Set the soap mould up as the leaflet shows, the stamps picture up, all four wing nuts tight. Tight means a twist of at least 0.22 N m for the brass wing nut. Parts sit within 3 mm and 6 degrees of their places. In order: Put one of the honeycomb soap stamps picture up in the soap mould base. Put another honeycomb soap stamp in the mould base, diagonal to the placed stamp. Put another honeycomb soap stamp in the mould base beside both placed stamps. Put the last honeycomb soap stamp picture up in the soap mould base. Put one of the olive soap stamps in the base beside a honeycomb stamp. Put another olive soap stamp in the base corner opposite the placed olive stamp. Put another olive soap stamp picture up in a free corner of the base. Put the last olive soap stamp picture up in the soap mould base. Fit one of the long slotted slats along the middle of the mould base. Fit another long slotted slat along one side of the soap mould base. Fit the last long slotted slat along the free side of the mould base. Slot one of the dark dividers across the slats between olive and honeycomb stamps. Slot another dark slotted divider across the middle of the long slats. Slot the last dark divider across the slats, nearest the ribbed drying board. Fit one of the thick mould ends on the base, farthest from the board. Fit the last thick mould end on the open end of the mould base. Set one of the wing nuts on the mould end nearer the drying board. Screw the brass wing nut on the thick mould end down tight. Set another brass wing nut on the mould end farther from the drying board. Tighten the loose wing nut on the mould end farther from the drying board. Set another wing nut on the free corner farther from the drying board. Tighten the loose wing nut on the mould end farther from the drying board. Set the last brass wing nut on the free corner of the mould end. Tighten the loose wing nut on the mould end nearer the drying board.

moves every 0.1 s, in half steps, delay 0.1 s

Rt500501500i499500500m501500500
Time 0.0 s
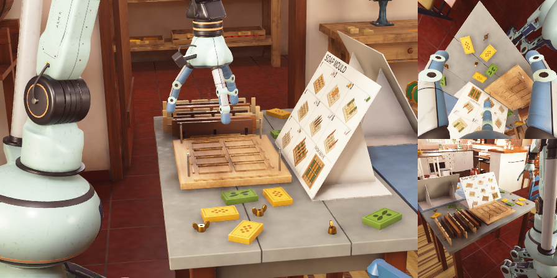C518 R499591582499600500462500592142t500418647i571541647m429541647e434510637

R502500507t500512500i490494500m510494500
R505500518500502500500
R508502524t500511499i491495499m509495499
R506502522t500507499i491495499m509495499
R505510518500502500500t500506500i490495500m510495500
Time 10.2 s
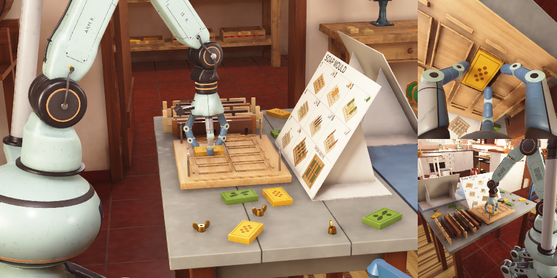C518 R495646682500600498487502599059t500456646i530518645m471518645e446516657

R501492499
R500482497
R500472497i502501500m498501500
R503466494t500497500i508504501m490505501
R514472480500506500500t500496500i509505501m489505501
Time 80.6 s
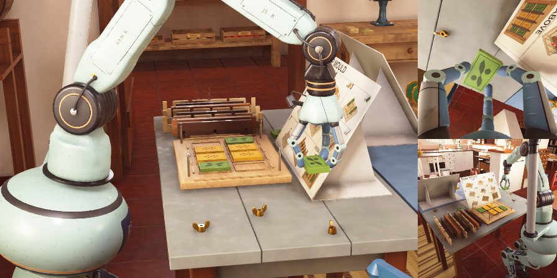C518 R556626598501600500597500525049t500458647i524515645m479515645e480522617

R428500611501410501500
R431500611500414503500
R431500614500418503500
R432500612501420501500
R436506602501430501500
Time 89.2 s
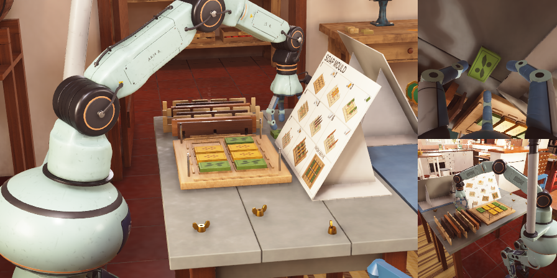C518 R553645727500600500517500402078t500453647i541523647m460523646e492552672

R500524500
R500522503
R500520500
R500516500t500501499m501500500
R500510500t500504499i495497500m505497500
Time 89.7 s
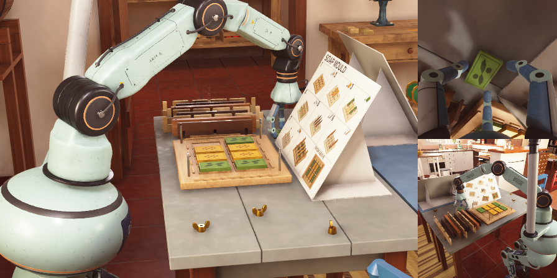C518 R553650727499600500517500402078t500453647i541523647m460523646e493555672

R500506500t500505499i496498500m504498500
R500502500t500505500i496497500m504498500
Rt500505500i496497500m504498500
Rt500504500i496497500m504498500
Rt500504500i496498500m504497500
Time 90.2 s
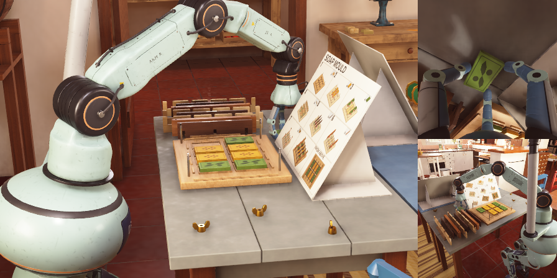C518 R553652727500600500517500402066t500459646i536520647m465521646e494556673

Rt500499500i500501500m504497500
Ri501500500m504497500
Rm504497500
Rt500504499i496497499m502498499
Rt500509499i490494498m506496498
Rt500514497i485491496m511493496
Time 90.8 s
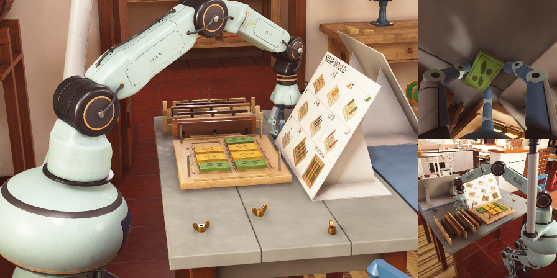C518 R553652727500600500517500402063t500458646i535520647m469518647e494556673

Rm511492496
Rt500514497i491492497m510490497
Ri497491498m505490498
Ri499491499m502490499
Ri500490499
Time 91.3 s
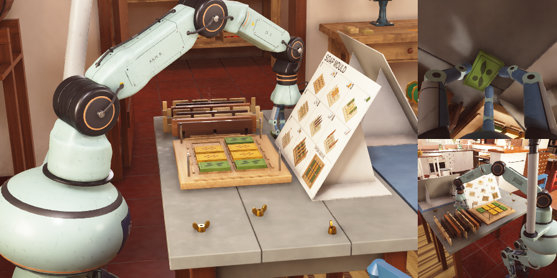C518 R553652727500600500517500402050t500460646i524518645m477518645e494556673

Rt500514497m501489498
R500496500
R500480500i500490499m500489499
R497458500
R493436502i501490499m499489499
R483426503500502500500
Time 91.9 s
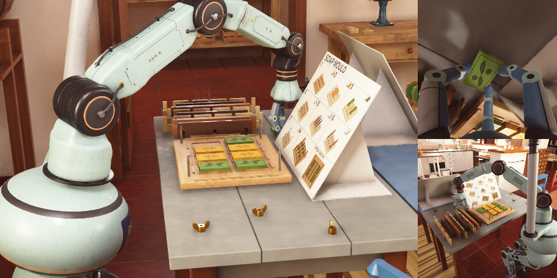C518 R552647727500600500517500402050t500459647i525517645m476517645e493553672

R470430505
R458444507
R444468507
R432484505499502501500
R423494491
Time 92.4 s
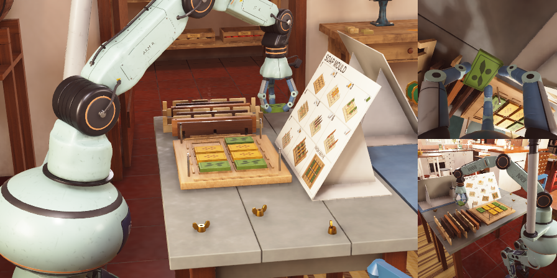C518 R543632729500600500516500401050t500459647i525516645m476516645e485542669

R419498472500502500500
R414498451500502500500
R411498432
R412500419499502501500
R414500413499504501500
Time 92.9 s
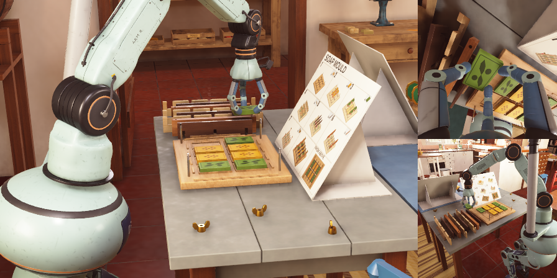C518 R521631719501600500515500401050t500459647i525516645m476516645e473526659

R421504414
R426510418499502501500
R439518431
R450526445
R465534458499502501500
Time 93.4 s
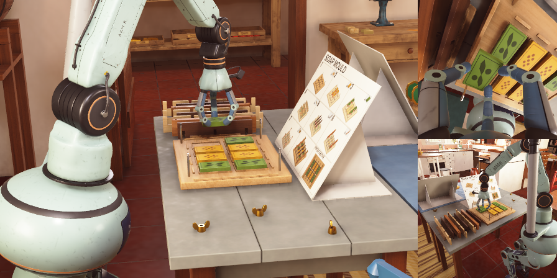C518 R500633698501600500513500401050t500459647i525516645m476516645e461514644

R477536472
R488534486
R496526496
R500512500
R500504500
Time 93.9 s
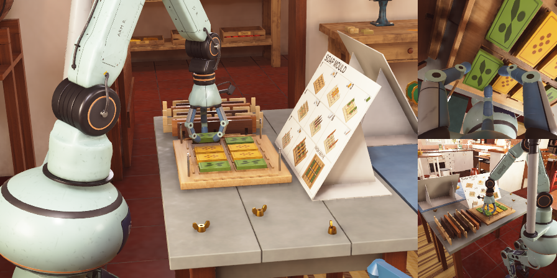C518 R494642691500600500512500401050t500459647i525516645m476516645e461514643

R500500500
hold
hold
R500502500501500501500
R501506499500498503500
R503508497500498503500
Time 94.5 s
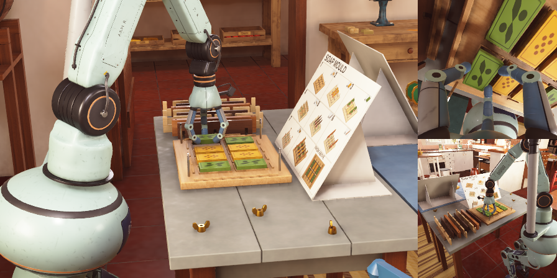C518 R494643691500600500512500401050t500459647i525516645m476516645e461514644

R504508498
R501506499
R500504500
R500506500
R500508500
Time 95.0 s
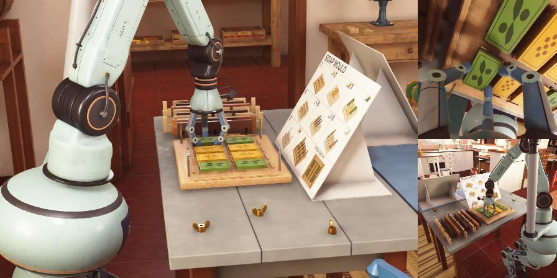C518 R494645691499600500513500401050t500459647i525516645m476516645e463515645

R500508500
hold
Rt500516496i502491499
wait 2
Rt500510498i500496500m501496499
Rt500502500i500499500m500498500
Rt500498500i501501500m499501500
Rt500497500i503502500m496501500
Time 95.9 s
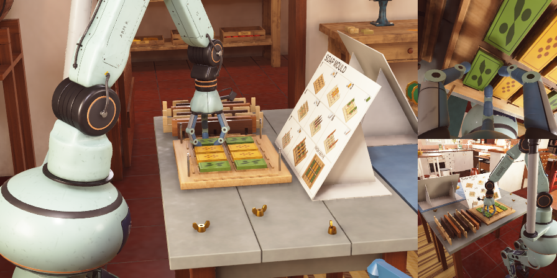C518 R494646691499600500513500401051t500457647i525516645m476516645e463516645

Rt500496499i505503500m495502500
R499500501t500497500
Rt500499500i505502501m496502501
Rt500503500
Rt500504500
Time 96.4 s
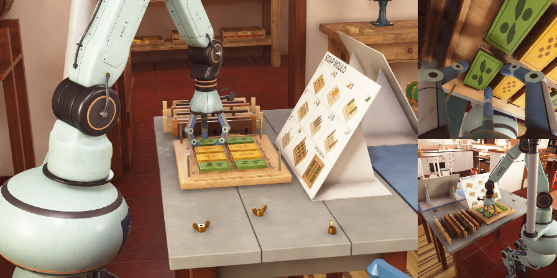C518 R494646691499600500513500401060t500453647i528519645m472519645e463516645

Rm499500500
Ri502501501m499500500
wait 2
R500494500i503501501
R500482503
R500468503i501500500
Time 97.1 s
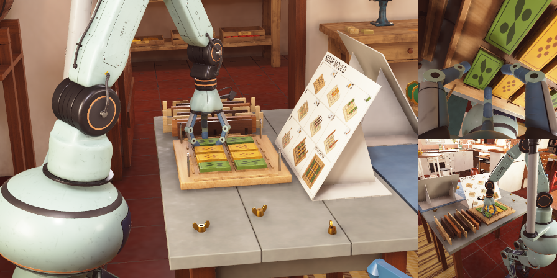C518 R494645691499600500513500401060t500457647i531519646m471519646e463516645

R502458504t500506500i497496501m503496501
R503458514t500512500i491493501m508493501
R505464530t500512500m508494501
R508474549t500513500i489494500m510494500
R512480569500502500500t500513500i495497500m505497500
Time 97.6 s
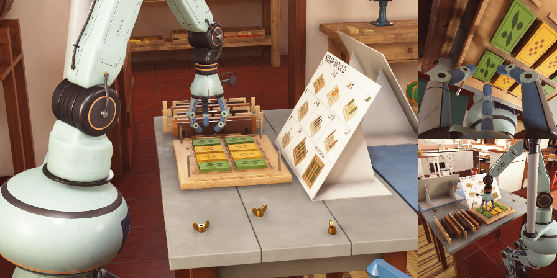C518 R495634696499600500513500401041t500468647i524514647m477513647e459513642

R516486587t500511500i495497500m505497500
R518490600500504500500t500506500i496498500
R520496607501504499500t500502499i496498499m504498499
R520500610501504499500t500505498i491495497m508495497
R517504599t500501500i499499500m501500500
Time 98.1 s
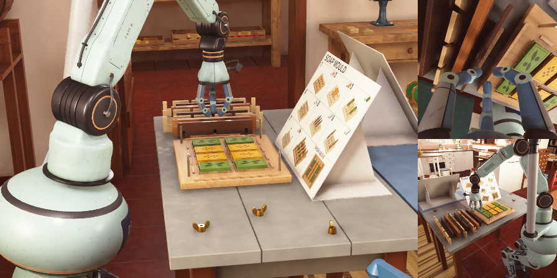C518 R500632721499600500510500400023t500480646i517510647m484509647e465520656

R515506586501502499500
R515508569501502499500
R510510554
R505514532
R503516517m499500500
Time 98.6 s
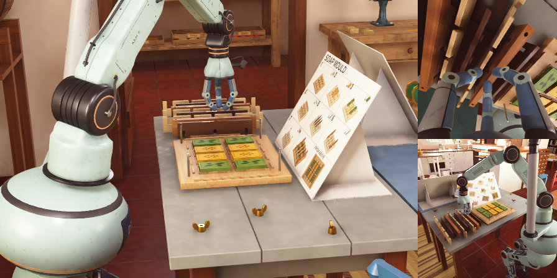C518 R504634741500600499508499400021t500481647i516509647m484509647e469530671

R502510507
hold
hold
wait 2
R501506499500502500500
R501512499
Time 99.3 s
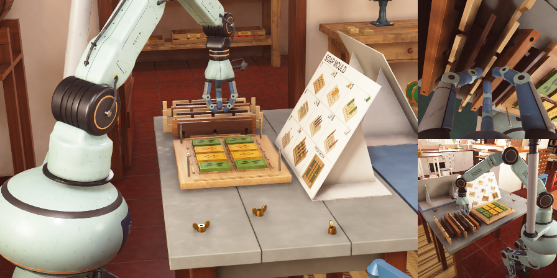C518 R504635742500600500508500400021t500481647i516509647m484509647e470532673

R501518499
R500520500
R500520500
R500518500t500501500i499499500m501499500
R500514500t500505498i494497497m506497497
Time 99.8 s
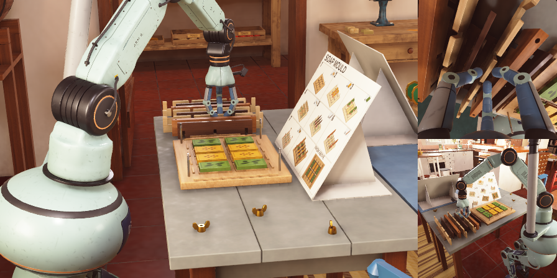C518 R504640742500600500507500400021t500481647i516509647m484509647e470534674

R500512500t500504500i497498500m503498500
R500508500t500505498i493496497m507496497
R500506500t500510495i487493493m513492493
Rt500517490i479488485m521488485
Rt500517490
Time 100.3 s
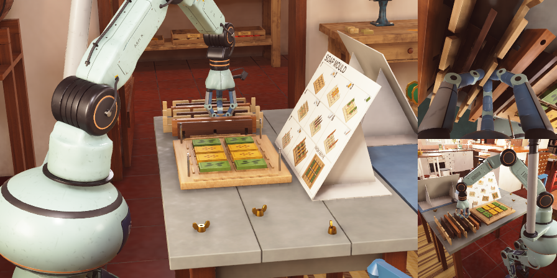C518 R504643742500600500507500400005t500486645i507506643m493506643e471535675

Rt500518490i486489489m513489490
Ri487489490m515489489
R500496500i487488490
R500492500
R500484500i484489488
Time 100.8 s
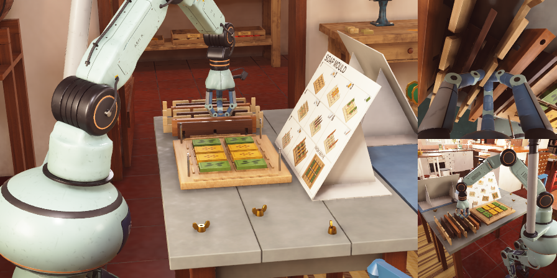C518 R504643742500600500507500400003t500487645i506505643m495505642e471535675

R500476500t500517491
R500466500
R500458500
R500458500
R499462499
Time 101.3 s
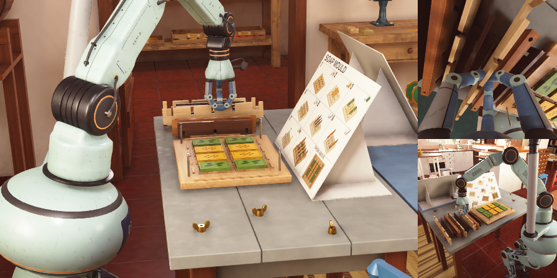C518 R504634742500600500507500400003t500487645i506505643m495506642e470532673

R500468500
R500480500
R500490500
hold
hold
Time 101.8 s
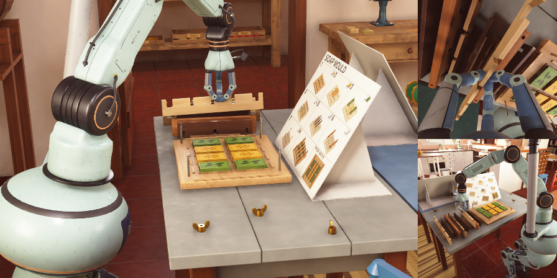C518 R504628742500600500507500400003t500487645i506505643m495506642e468530671

hold
R500480497500496500500
R501458490500490500500
R502448474500480500500
R503450459499470501500
R505458439499460501500
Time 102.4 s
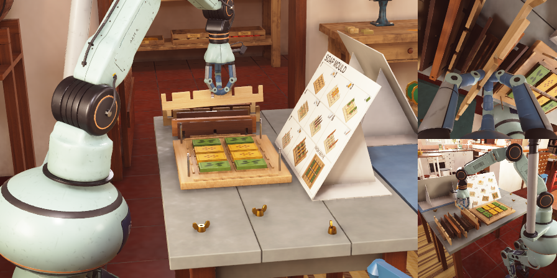C518 R504621739500600500515500401003t500487645i506505643m495506642e467527667

R508468422499450501500
R507476405499438501500
R509484392499426501500
R508494387499420501500
R510500388497420503500
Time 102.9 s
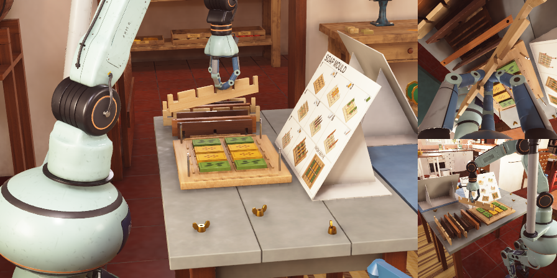C518 R506613717499600499563500422003t500487645i506505643m495506642e462517650

R510508394497424503500
R509516406497432503500
R508526416499438501500
R507534429499448501500
R504544440499456501500
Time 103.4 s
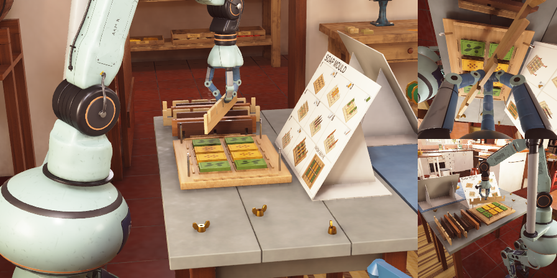C518 R508616691498600498596501473003t500487645i506505643m495506642e457511636

R504550455499462501500
R503554470499470501500
R502554483499478501500
R501544490
R500530497499496499500
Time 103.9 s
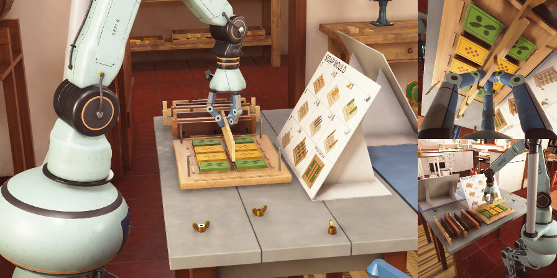C518 R509630678497600496599504511003t500487645i506505643m495506642e460512636

R499516499
hold
hold
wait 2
R501502501
R501506501
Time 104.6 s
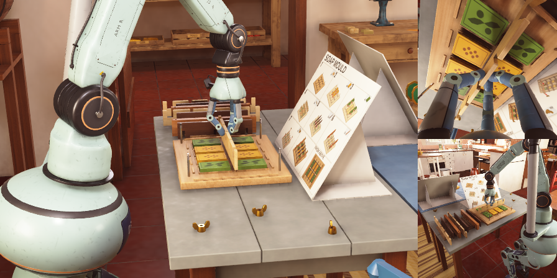C518 R509634678497600496599503513003t500487645i506505643m495506642e462513638

R500510503499500501500
R499510501
R500510500
R500508500
R500508500
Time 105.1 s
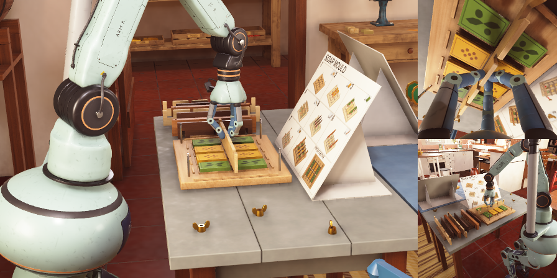C518 R509637678497600495599504513003t500487645i506505643m495506642e463514639

R500508500
R500508500
R500508500
R500506500
R500500500
hold
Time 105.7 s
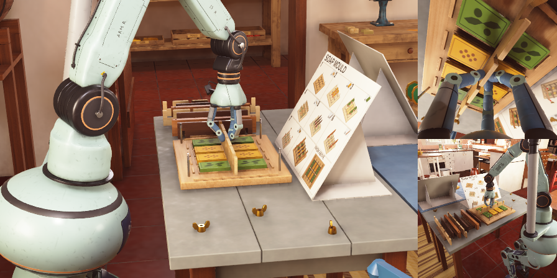C518 R509639678497600495599504513003t500487645i505506643m495506642e464515640

R500500500
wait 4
R500500497
R501500496
R501500496
R500500497
R500502497
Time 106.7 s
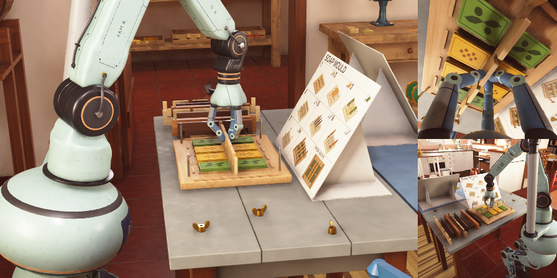C518 R509639678497600495599504513003t500487645i506506643m495506642e464515640

hold
R500504500
hold
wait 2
Rt500510495i490493494m509493494
Rt500502499i498499499m502499499
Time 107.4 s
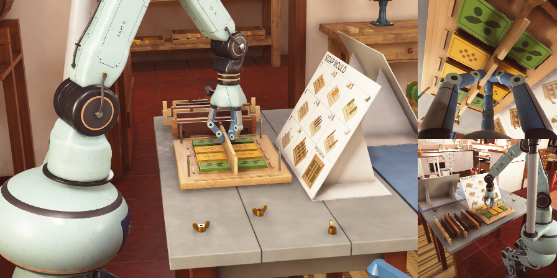C518 R509639678497600495599504513003t500487645i506506643m495506642e465515640

Rt500498500i501501500m499501500
Rt500496500i503502500m497502500
hold
Rm498501500
Ri503501501m496501501
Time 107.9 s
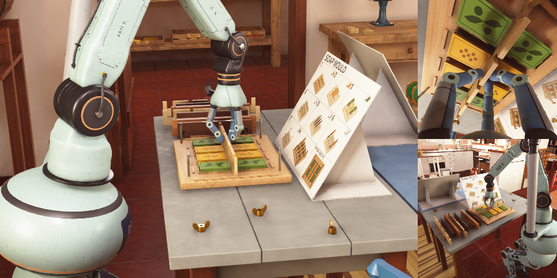C518 R509639677497600495599504513010t500483645i508507643m492508643e465515640

Rt500498501i506502502m494502502
Ri507502503m493502503
Rt500498501m494502503
Ri504501502m496501502
Rt500499500m497501501
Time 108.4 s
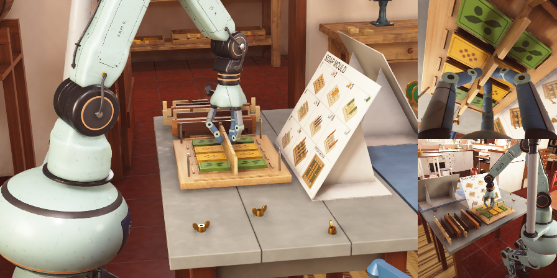C518 R509639677497600495599504513021t500481646i516510646m484510646e465515640

hold
R500492500t500497500i503502500m497501500
R500474500
R501458501500494500500
R503452503503478500500
R504456504504466498500t500501500i498499500m502499500
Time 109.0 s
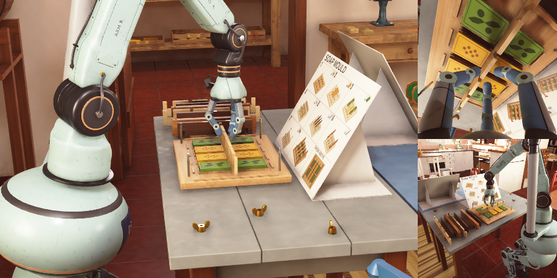C518 R509633678497600495599504517028t500478646i519511646m481511646e462514638

R509464505504464498500t500507497i491494496m509495496
R513474510503464500500t500501500i499499500m502499500
R519484512503466500500t500508497i490494495m510494495
R522492515504468498500t500498501i501500501m499501501
R526498516503470497500t500506498i492495497m508496497
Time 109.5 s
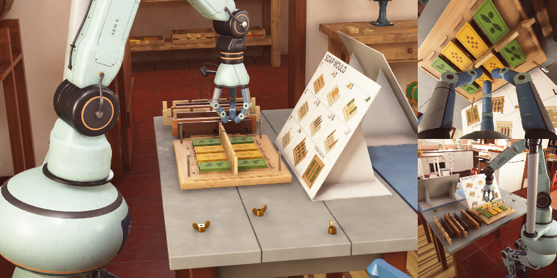C518 R513625680499600498588502548014t500483645i513507644m488507644e459512635

R524500515503476497500t500498501i503502502m497502502
R513500510501488499500t500504499i495497498m505497498
Rt500497502i506504503m494503503
Rt500497502
hold
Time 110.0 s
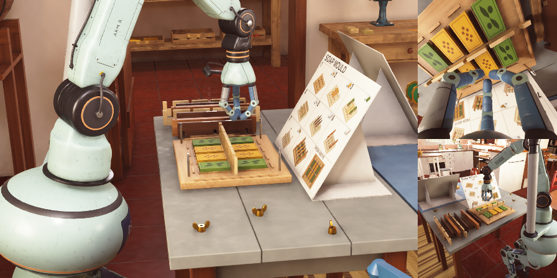C518 R516625683500600500580500560013t500484645i512507645m488507645e461513637

B499501500
B497504500
B494510500
B490517500
B487522500
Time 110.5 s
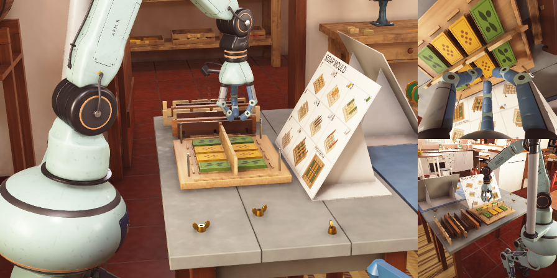C518 R515625684500600500580500560021t500481647i516509646m484509646e459513639

B484527500
B482531500
B480533500
B479534500
B478535500
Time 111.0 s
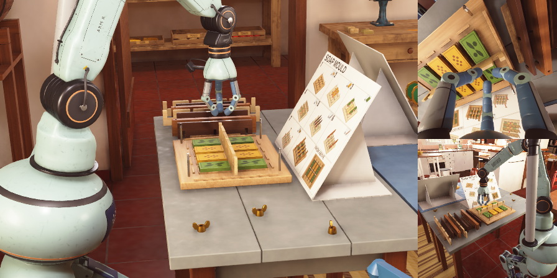C518 R503625700500600500580500560021t500481647i516509646m484509646e449513652

B479535500
B480533500
B482530500
B484526501
R501500499 B487522501
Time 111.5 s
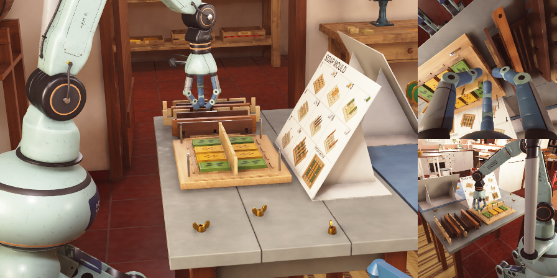C518 R490625717500600500580500560021t500481647i516509646m484509646e436513669

B490517500
B493512500
hold
hold
hold
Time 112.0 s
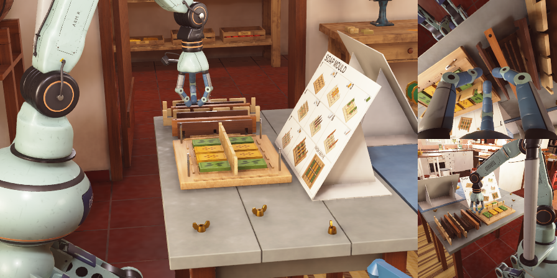C518 R485625723500600500580500560021t500481647i516509646m484509646e430513677

hold
hold
hold
hold
R503500520500490500500
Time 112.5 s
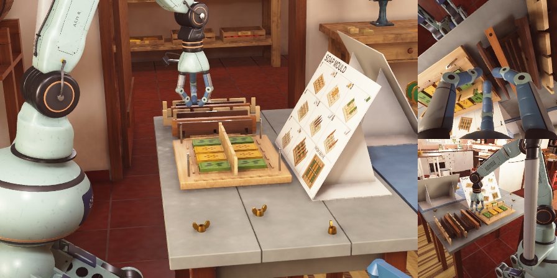C518 R486625723500600500580500560021t500481647i516509646m484509646e430513677

R505500544500476500500
R509500566500456500500
R511500582500440500500
R511502587500432500500
R511504585500430500500
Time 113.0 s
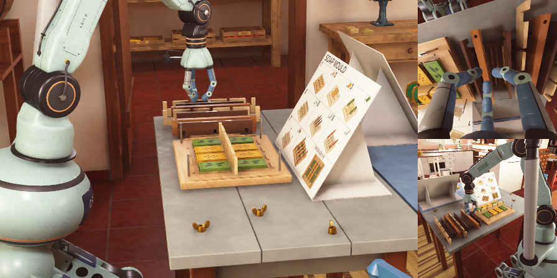C518 R488625738500600499553501585021t500481647i516509646m484509646e435516684

R509506575503436500500
R507510568503446500500
R506516555501456499500
R507522545501466499500
R505528535501474499500
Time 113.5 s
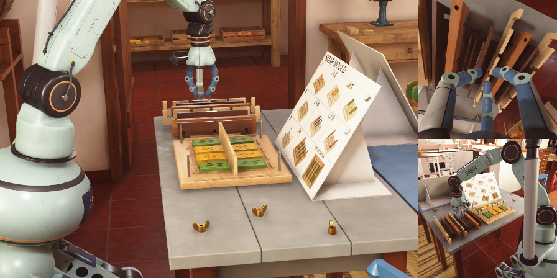C518 R490628757500600499504501600021t500481647i516509646m484509646e441524696

R503532525500482500500
R502530513
R502524504501498501500
R500514500
R500504500501500499500
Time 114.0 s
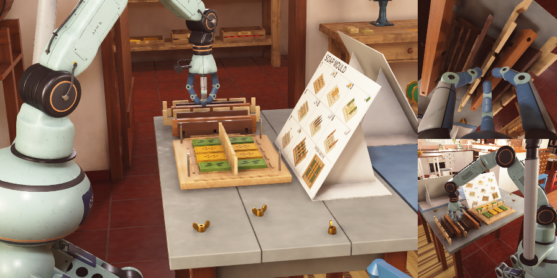C518 R491635761499600500492500600021t500481647i516509646m484509646e444529702

hold
hold
hold
R501506499
R501512499
R500516500
